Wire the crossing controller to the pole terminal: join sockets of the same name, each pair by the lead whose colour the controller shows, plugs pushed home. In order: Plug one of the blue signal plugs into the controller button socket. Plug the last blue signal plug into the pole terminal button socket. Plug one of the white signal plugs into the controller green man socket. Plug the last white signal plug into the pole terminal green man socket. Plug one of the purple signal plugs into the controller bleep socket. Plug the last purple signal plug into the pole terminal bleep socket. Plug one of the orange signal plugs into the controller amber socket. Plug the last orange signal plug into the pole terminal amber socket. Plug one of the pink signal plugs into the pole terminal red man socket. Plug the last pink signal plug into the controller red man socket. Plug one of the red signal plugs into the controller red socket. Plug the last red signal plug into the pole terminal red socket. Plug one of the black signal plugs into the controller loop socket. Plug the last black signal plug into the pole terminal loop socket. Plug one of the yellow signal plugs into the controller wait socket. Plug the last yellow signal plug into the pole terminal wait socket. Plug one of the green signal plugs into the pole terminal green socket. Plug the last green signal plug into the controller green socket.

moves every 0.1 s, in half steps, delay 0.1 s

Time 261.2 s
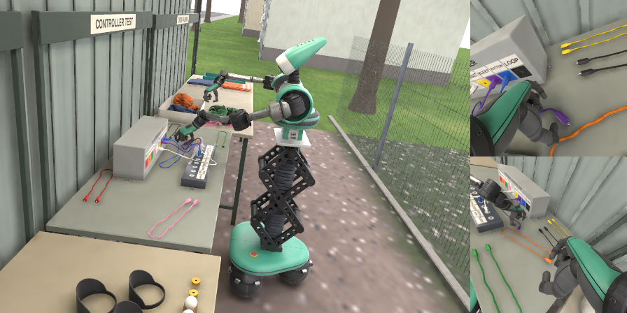C520 R477644879513596474411500454016t517525607i517568608m506544575r490541566l479539560e573601897 L444690800494598520595500530038t515490613i515417615m507456574r490459566l479461560e520626730

L504442492t501492493i502508493
L504444490500502500500t502488494i502511494
L504456492t501490496i501510497
L502472494500500500500t500496498i500502498
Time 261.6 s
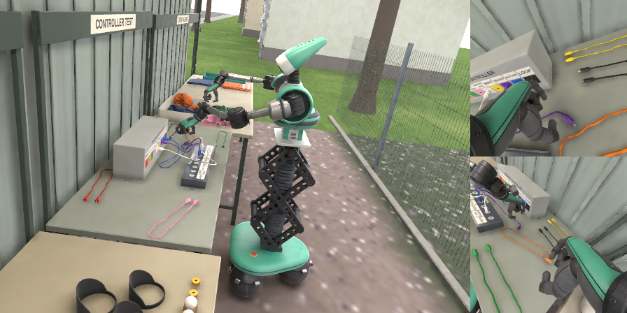C520 R477644879513596474411500454016t517525607i517568608m506544575r490541566l479539560e573601897 L445677799494598520596500529023t517480607i517427608m507456574r490459566l479461560e517621723

L502486498t500490497i501508496m500500498r500500498l500499498
L500496498t500501500i500502500m499500500r500501500l501500500
Lt500501501m500500501r500500501
Lt501500500i500502500m500500501r500500501l500500501
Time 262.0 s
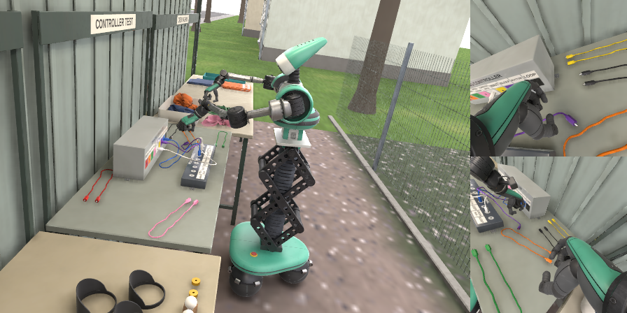C520 R477644879513596474411500454016t517525607i517568608m506544575r490541566l479539560e573601897 L445675798494598520596500530015t517474606i517432606m506456573r490460565l479461559e517621722

Lt501488496i502512495m500500498r500499498l500499498
Lt500499500i500502500m499500500r499500500l500499500
Li499496502m500500501r500500501l500500501
L500498500500506500500
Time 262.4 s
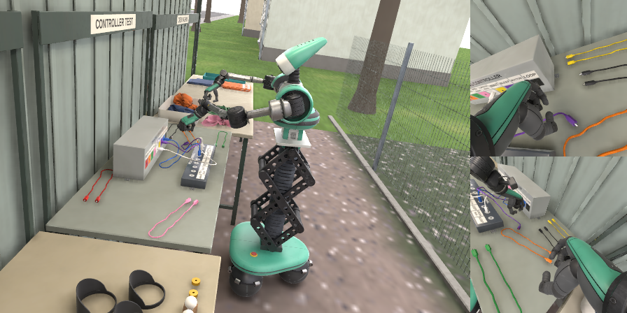C520 R477644879513596474411500454016t517525607i517568608m506544575r490541566l479539560e573601897 L445675798494598520596500529006t517469604i518439604m506456573r490459565l479460558e517621722

L500496502502512500500
L500494502502524500500
L502496504504536500500
L500498506504544500500
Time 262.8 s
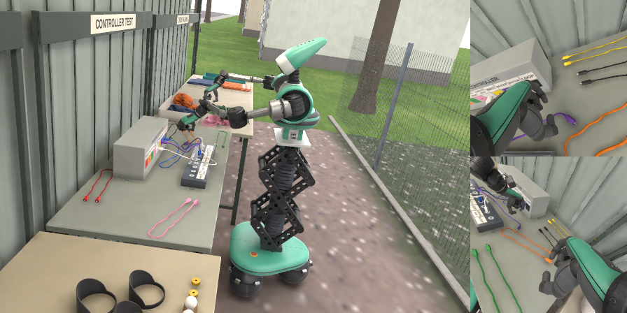C520 R477644879513596474411500454016t517525607i517568608m506544575r490541566l479539560e573601897 L445674799496598521598500521015t517474606i517432607m506456574r490459566l478461560e516621720

L502502510504550498500
L502504510504552498500e499496478
L503510512506554498500e499496484
L503514512506554500500
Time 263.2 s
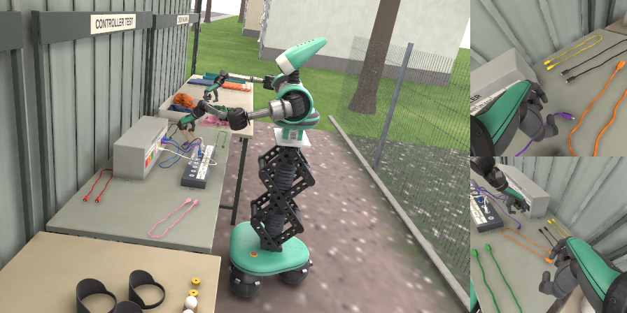C520 R477644879513596474411500454016t517525607i517568608m506544575r490541566l479539560e573601897 L446675801504597523599499486015t517474606i517432607m506456574r490459566l478461560e516621715

L503518512504554500500
L502524510504552500500t500499500
L502534510506550498500
L502554506504536500500
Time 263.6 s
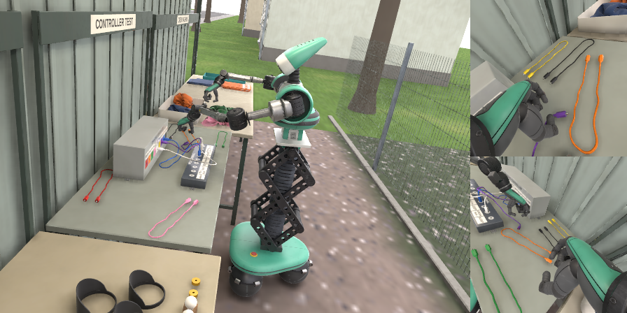C520 R477644879513596474411500454016t517525607i517568608m506544575r490541566l479539560e573601897 L447678803514597522587499451015t517474606i517432607m506456574r490459566l478461560e516622716

L502568504502520502500
L502560500500508500500
L500538500
L500518500
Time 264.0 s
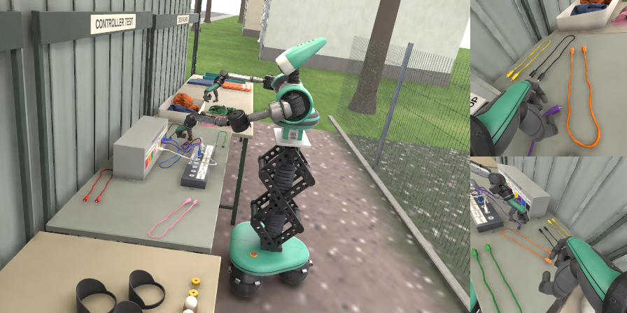C520 R477644879513596474411500454016t517525607i517568608m506544575r490541566l479539560e573601897 L447691804518596521577500436014t517474606i517432607m506456574r490459566l478461560e519626724

hold
hold
hold
L500500502504504498500
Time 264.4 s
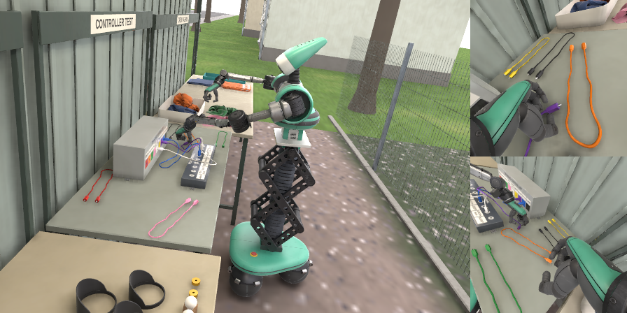C520 R477644879513596474411500454016t517525607i517568608m506544575r490541566l479539560e573601897 L447693804518596521577500436014t517474606i517432607m506456574r490459566l478461560e520627725

L498502504510508494500
L498504506513510489500
L498504506515510489500
L502502504514508491500e506464574
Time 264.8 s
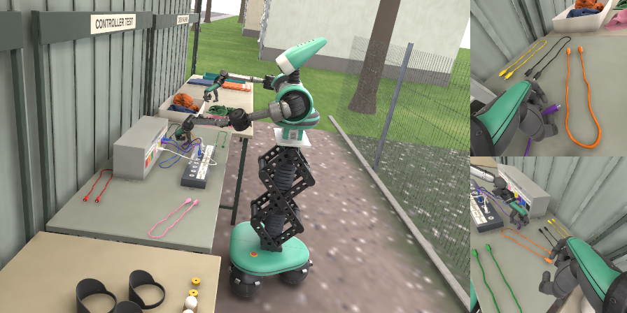C520 R477644879513596474411500454016t517525607i517568608m506544575r490541566l479539560e573601897 L447694804524593526573500432014t517474606i517432607m506456574r490459566l478461560e520626730

L504502502508506496500
hold
hold
hold
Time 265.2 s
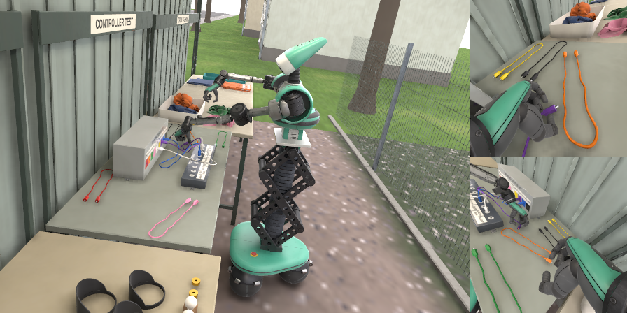C520 R477644879513596474411500454016t517525607i517568608m506544575r490541566l479539560e573601897 L447694805528591530571501430014t517474606i517432607m506456574r490459566l478461560e521622740

L500500500
hold
hold
L500498500e501492512
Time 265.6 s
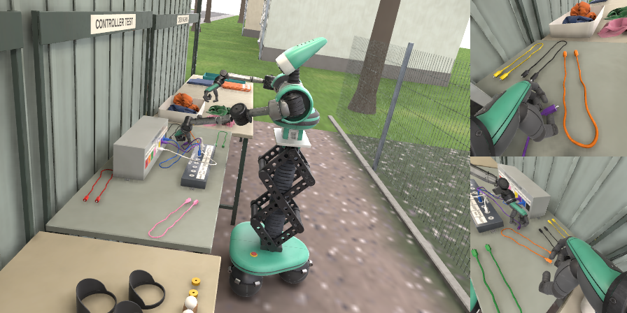C520 R477644879513596474411500454016t517525607i517568608m506544575r490541566l479539560e573601897 L447694805528591530571501430014t517474606i517432607m506456574r490459566l478461560e521621740

Le503486522 B501499500
L502500500
L502500500 B502500500
L504500502
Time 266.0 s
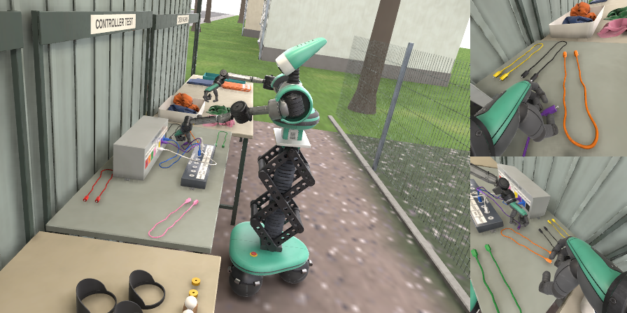C520 R476644879513596474411500454016t517525607i517568608m506544575r490541566l479539560e573601897 L447694805528591530571501430014t517474606i517432607m506456574r490459566l478461560e521619744

hold
B501500500
hold
hold
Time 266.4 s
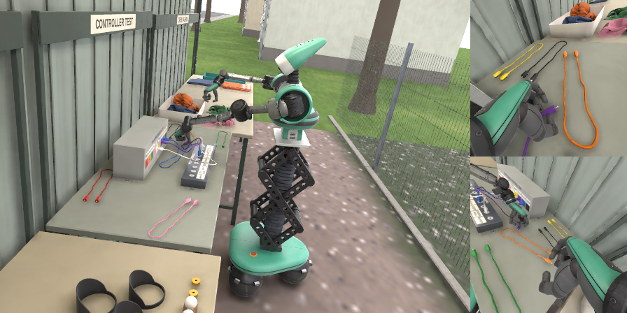C520 R476644879513596474411500454016t517525607i517568608m506544575r490541566l479539560e573601897 L447694805528591530571501430014t517474606i517432607m506456574r490459566l478461560e521618746

hold
hold
hold
L500500500
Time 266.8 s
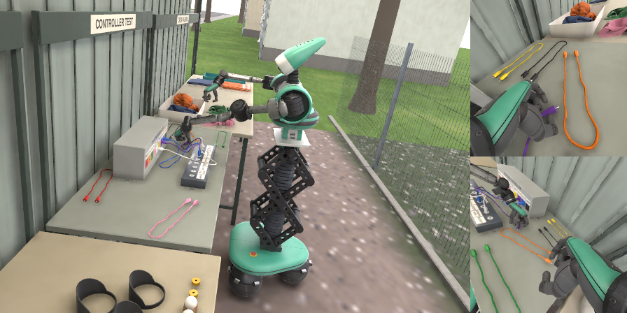C520 R476644879513596474411500454016t517525607i517568608m506544575r490541566l479539560e573601897 L447694805528591530571501430014t517474606i517432607m506456574r490459566l478461560e521618746

L498502500498498502500
L496504502496498502500
L496502502496498502500
hold
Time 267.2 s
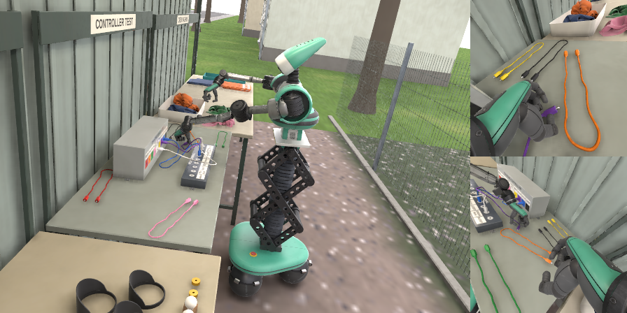C520 R476644879513596474411500454016t517525607i517568608m506544575r490541566l479539560e573601897 L447694806527592528572501430014t517474606i517432607m506456574r490459566l478461560e521618746

L500498500
hold
hold
hold
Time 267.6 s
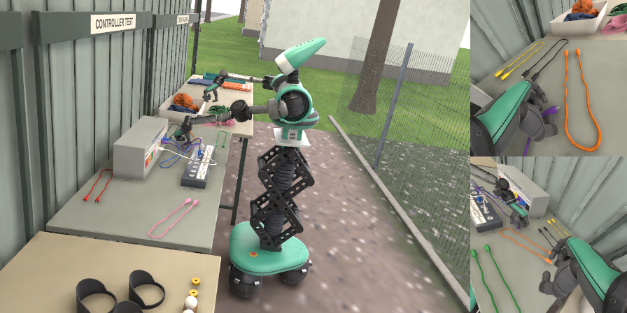C520 R476644879513596474411500454016t517525607i517568608m506544575r490541566l479539560e573601897 L446695805526592528572501431014t517474606i517432607m506456574r490459566l478461560e521618746

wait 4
Lt501496500i501505500
hold
L500500498
Lt500498500i500505500
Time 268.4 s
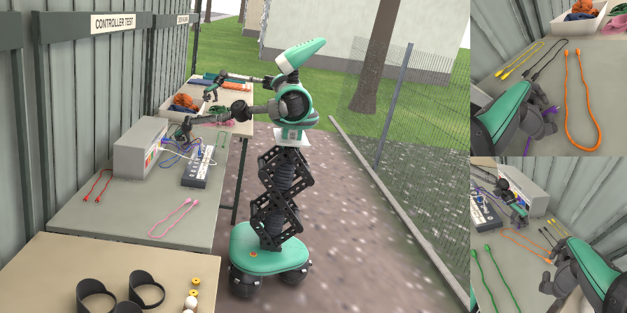C520 R476644879513596474411500454016t517525607i517568608m506544575r490541566l479539560e573601897 L446695805526592528572501431009t518470606i518436607m506456574r490459566l478461560e521618746

Lt500498500
Lt500498500i500505500
Lt500497500i501505500
Lt500497500i501505500
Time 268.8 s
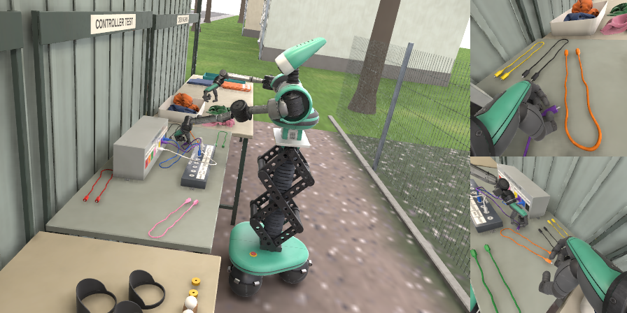C520 R476644879513596474411500454016t517525607i517568608m506544575r490541566l479539560e573601897 L446695805526592528572501431003t518467606i518442608m506456574r490459566l478461560e521618746

Lt500497500i501505500
Lt500497500i500505500
Lt500497500i500504500
Lt500497500
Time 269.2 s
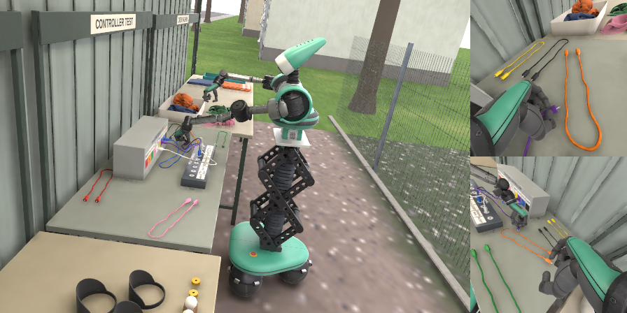C520 R476644879513596474411500454016t517525607i517568608m506544575r490541566l479539560e573601897 L446695805526592528572501431000t518463607i519448608m506456574r490459566l478461560e521618746

Lt500497500
Lt500496500
Lt500495500
Lt500500499i500501499
Lt500498498i500503498m500500498r500500498l501500498
Li501504498m500500497r500500497l501500497
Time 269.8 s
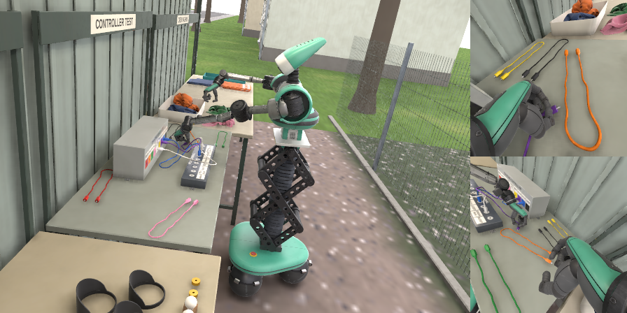C520 R476644879513596474411500454016t517525607i517568608m506544575r490541566l479539560e573601897 L446695805526592528572501431000t517461606i519448608m506456574r490459566l479461560e521618746

Lm500500497r500500497
Lm500500497r500500497l500500498
Lm500500497l500499498
Lr500499498
hold
Lt500500501i499499501
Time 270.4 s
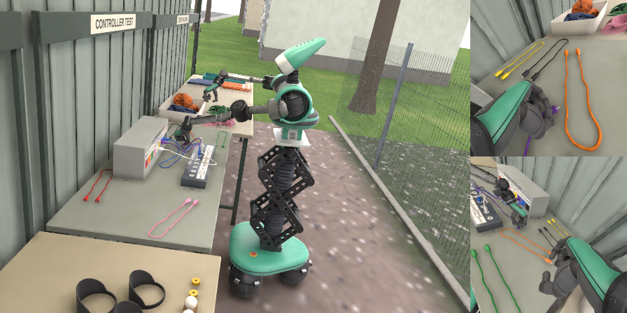C520 R476644879513596474411500454016t517525607i517568608m506544575r490541566l479539560e573601897 L446695805526592528572501431000t517460606i520449608m507456569r490459561l479460555e521618746

Lt499512507i498486507m500500502r500500502l500501501
Lt497525510i496472509m500501504r500502503l500502503
Lt497528509i496468508r500501505l500501504
Li498479503m500500504r500500502l500500502
Lt499509501r500500502l500500501
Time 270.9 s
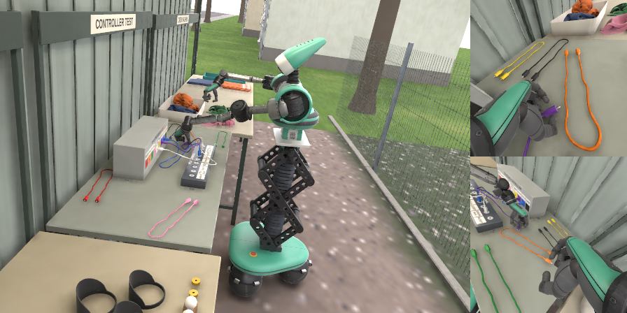C520 R476644879513596474411500454016t517525607i517568608m506544575r490541566l479539560e573601897 L446695805526592528572501431027t515482616i516424617m507457572r490460564l479461558e521618746

Lt500503500i500498500
hold
Lt501501500
hold
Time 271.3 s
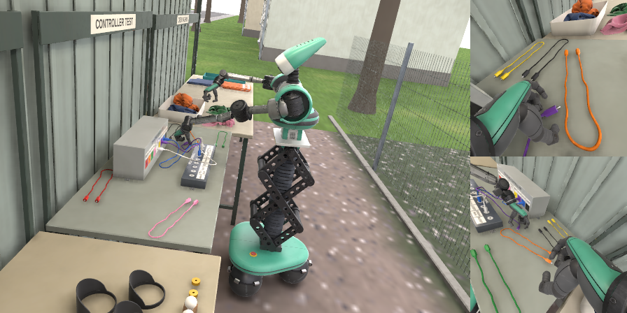C520 R476644879513596474411500454016t517525607i517568608m506544575r490541566l479539560e573601897 L446695805526592528572501431040t514491617i515415618m507457575r491460566l478461559e521618746

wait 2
L498492500
L498488502
L498490502
hold
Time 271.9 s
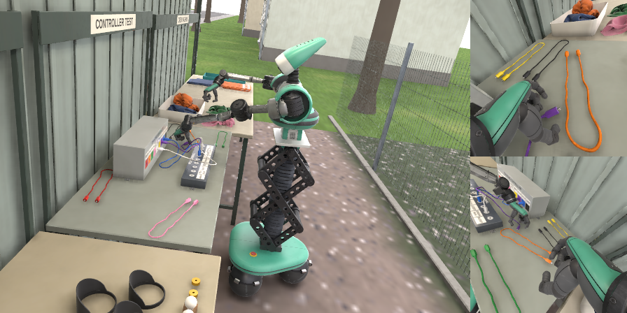C520 R476644879513596474411500454016t517525607i517568608m506544575r490541566l479539560e573601897 L446693805526592528572501431041t515492617i515415618m507457575r491460566l478461559e521617747

hold
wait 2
L500500500498500500500
hold
hold
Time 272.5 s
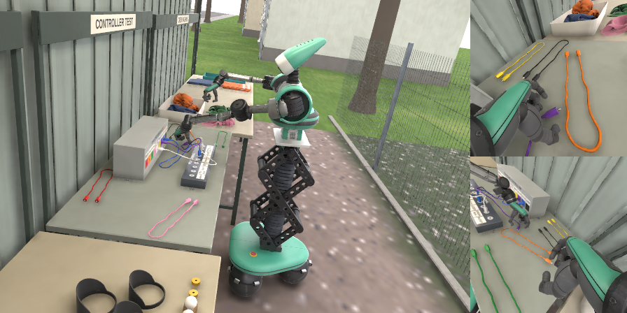C520 R476644879513596474411500454016t517525607i517568608m506544575r490541566l479539560e573601897 L446693805526593527572500431041t515492617i515415618m507457575r491460566l478461559e521618746

hold
L500502500t500495492i500505492
L500504500
Lt500496493i500504493
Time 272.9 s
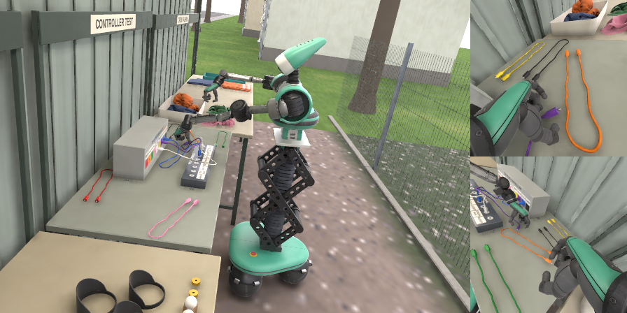C520 R476644879513596474411500454016t517525607i517568608m506544575r490541566l479539560e573601897 L446694806526593527572500431036t515488613i515418613m507457575r491460566l478461559e521618746

Lt501496495i501504496
Lt501496497i501505498
Lt501495498i501505499
L500500500t501495499i501504499
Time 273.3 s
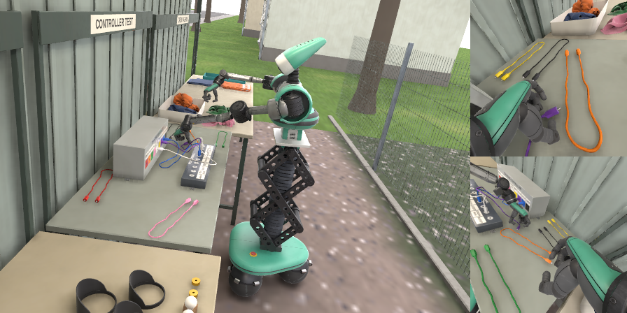C520 R476644879513596474411500454016t517525607i517568608m506544575r490541566l479539560e573601897 L446694806526593527572500431027t516483607i516424608m507457575r491460566l478461559e521619745

L500500500t501495500i501505500
Li500505500
Lt500498500i500505500
Lt500498500i501505500
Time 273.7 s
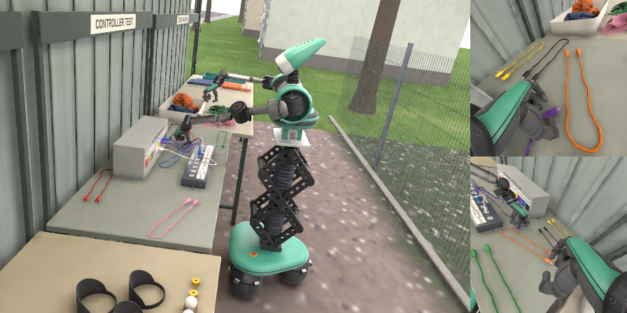C520 R476644879513596474411500454016t517525607i517568608m506544575r490541566l479539560e573601897 L446694806526593527572500431020t517478607i517430608m507457575r491460566l478461559e521620744

Li501505500
Lt500497500i500505500
Lt500496500i500505500
Lt500496500i500505500
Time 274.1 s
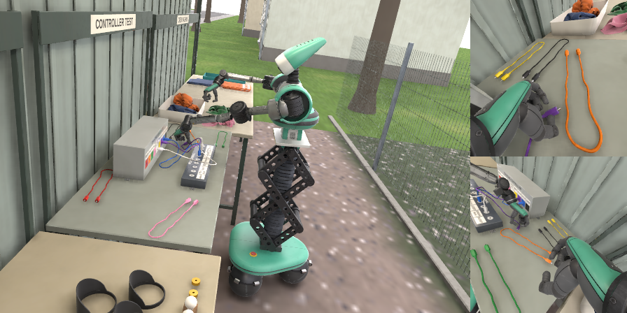C520 R476644879513596474411500454016t517525607i517568608m506544575r490541566l479539560e573601897 L446694806526593527572500431014t517475607i518436608m507457575r491460566l478461559e521620744

Lt501496500i501505500
Lt501496500i501505500
Lt501496500i501505500
Lt500496500i500505500
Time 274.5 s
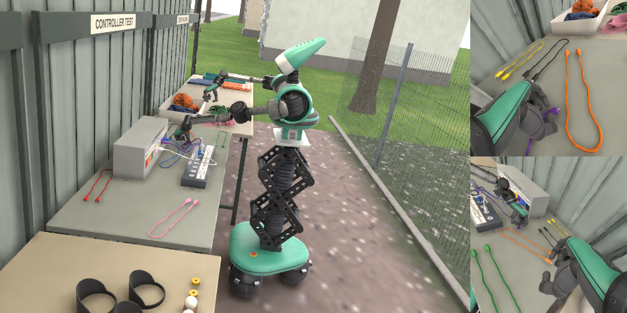C520 R476644879513596474411500454016t517525607i517568608m506544575r490541566l479539560e573601897 L446694806526593527572500431006t518470607i519442608m507457575r491460566l478461559e521620744

Lt500496500i500505500
Lt500496500i501505500
Lt500496500
Lt500496500
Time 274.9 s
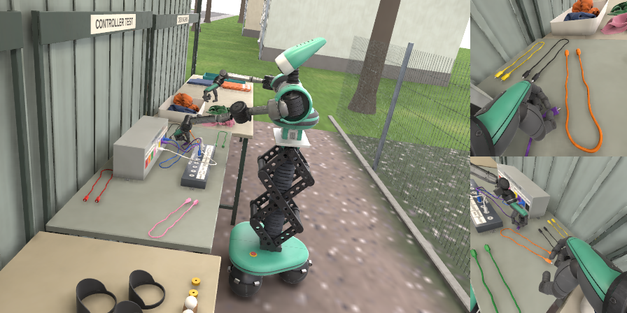C520 R476644879513596474411500454016t517525607i517568608m506544575r490541566l479539560e573601897 L446694806526593527572500431000t518465607i519448608m507457575r491460566l478461559e521620744

Lt500498500i499496500
Lt500505500i498489500
Lt500511500i498484500
Lt499515500i498482499
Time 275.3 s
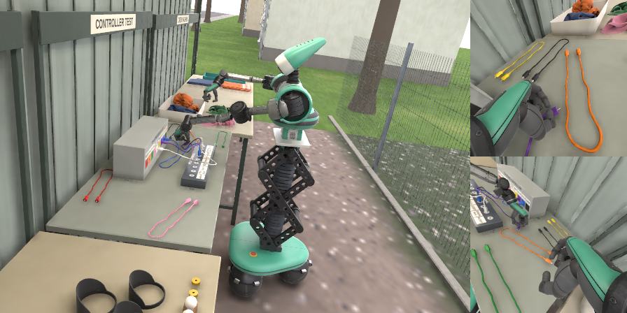C520 R476644879513596474411500454016t517525607i517568608m506544575r490541566l479539560e573601897 L446694806526593527572500431005t518468607i518439608m507457575r491460566l478461559e521620744

Lt498515501i498483500
Lt497516508i497483509
Lt497513509i498487510
Li499493507
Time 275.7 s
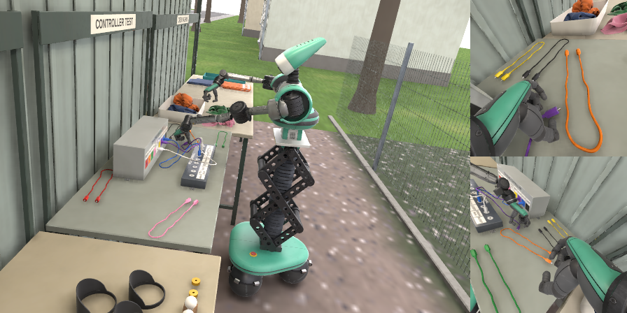C520 R476644879513596474411500454016t517525607i517568608m506544575r490541566l479539560e573601897 L446694806526593527572500431032t516485612i515419614m507457575r491460566l478461559e521620744

Lt499504503
hold
Lt501501501
hold
hold
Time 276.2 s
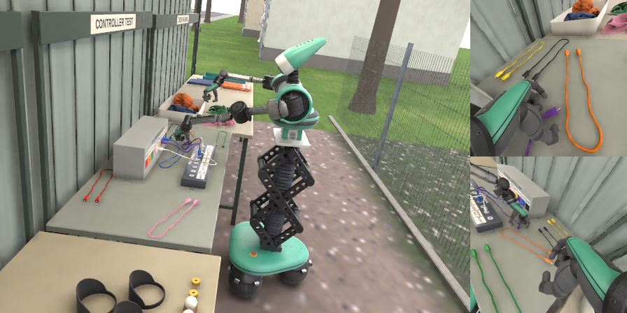C520 R476644879513596474411500454016t517525607i517568608m506544575r490541566l479539560e573601897 L446694806526593527572500431041t515491617i515415618m507457575r491460566l478461559e521620744

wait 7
L502500500e506502510
Le506506510
hold
hold
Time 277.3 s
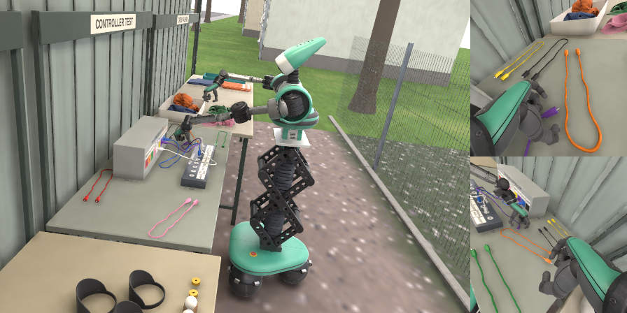C520 R476644879513596474411500454016t517525607i517568608m506544575r490541566l479539560e573601897 L446694806526593527572500431041t515492617i515415618m507457575r491460566l478461559e522620745

L502502500
hold
Le504510498
hold
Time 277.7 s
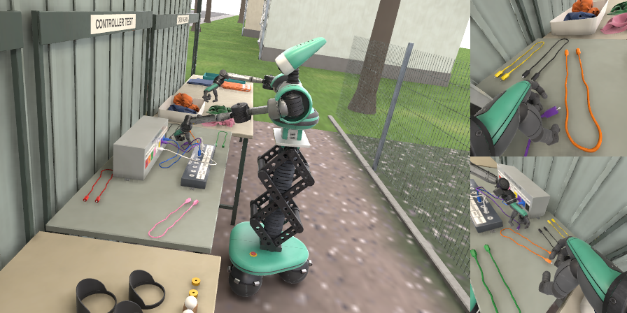C520 R476644879513596474411500454016t517525607i517568608m506544575r490541566l479539560e573601897 L446694806526593527572500431041t515492617i515415618m507457575r491460566l478461559e522621745

L496494500e485496471
L498486500500500500500e463474434
L502478492e458460418
L503468488t500499498i500501498e466460428
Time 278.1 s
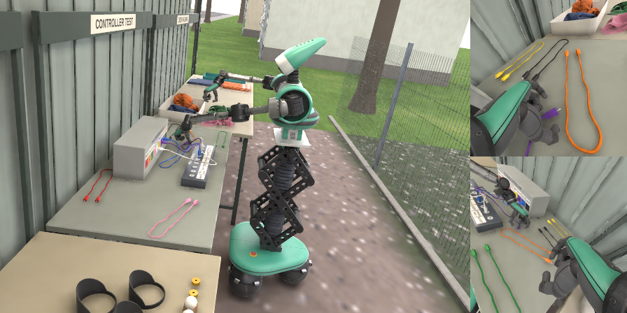C520 R476645879513596474411500454016t517525607i517568608m506544575r490541566l479539560e573601897 L446692806526593527572500431041t515492617i515415618m507457575r491460566l478461559e516617735

L503466488t501493490i501507490e479470447
L504474490t502488490i502512491e488482463
L504486494t502489492i502511493
L502496498t501491497i501510498
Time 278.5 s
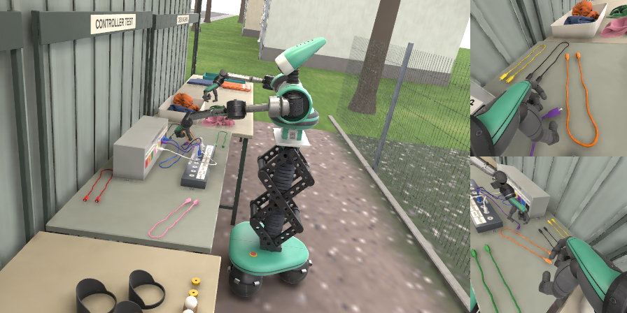C520 R476644879513596474411500454016t517525607i517568608m506544575r490541566l479539560e573601897 L446687803525593527572500431030t516484609i516422609m507457575r491460566l478461559e513613727

Lt500497499i500505499
Li500504500
hold
Lt500499500
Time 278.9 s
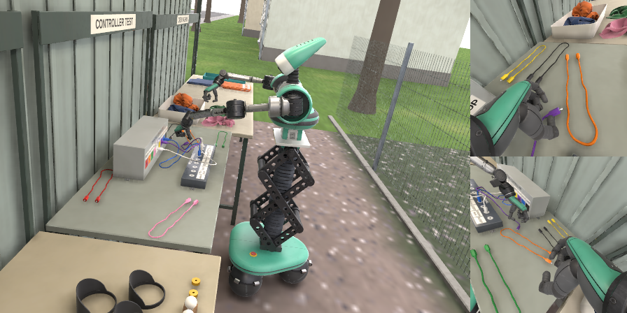C520 R476644879513596474411500454016t517525607i517568608m506544575r490541566l479539560e573601897 L446687803526593527572500431018t517477606i517432607m507457575r491460566l478461559e513612726

Lt500499500i500501500
Lt501495499i501505498m500500498r500499498l501499499
Lt501497500i500499500m499500500r500499500l501500500
Lt500499500
Lt500500501m500500501l500500501
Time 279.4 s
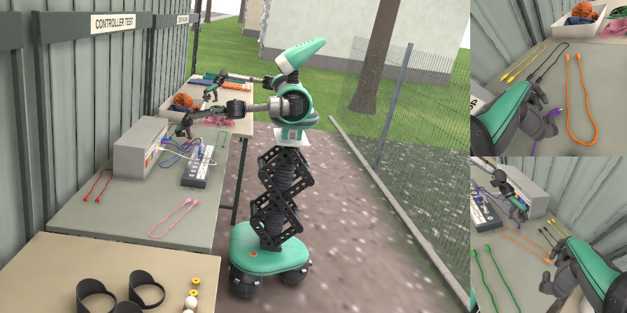C520 R476644879513596474411500454016t517525607i517568608m506544575r490541566l479539560e573601897 L446687803526593527572500431013t517474606i518434607m506457574r491459566l479461559e513613726

Li500499500
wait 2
L500490498
L502478498
L500460498
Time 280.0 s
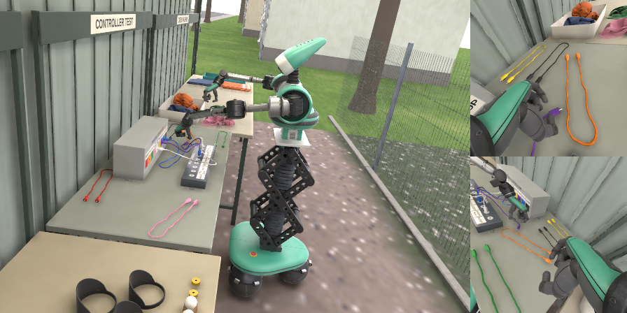C520 R476644879513596474411500454016t517525607i517568608m506544575r490541566l479539560e573601897 L446686803526593527572500431014t517474607i517432607m506457574r491459566l479461560e513612726

L500448500
L500454500
L502468500
L500484498
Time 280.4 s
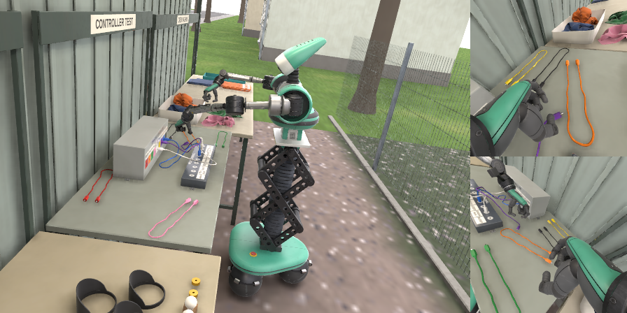C520 R476644879513596474411500454016t517525607i517568608m506544575r490541566l479539560e573601897 L446677803526593527572501431014t517474607i517432607m506457574r491459566l479461560e511606722

hold
hold
hold
hold
L504500502 B501500500
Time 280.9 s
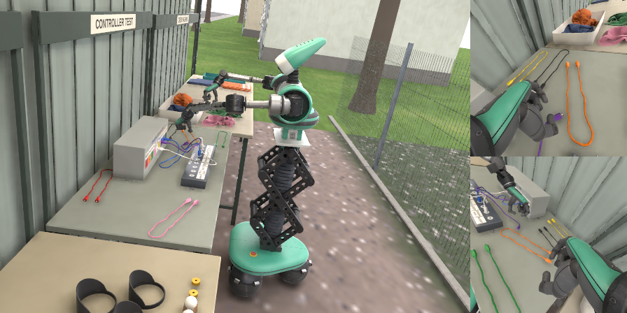C520 R476644879513596474411500454016t517525607i517568608m506544575r490541566l479539560e573601897 L446675803526593527572500431014t517474607i517432607m506457574r491459566l479461560e511604721

L510500502 B504501500
L514498501 B507501500
L516500501 B510502500
L520502501 B512502500
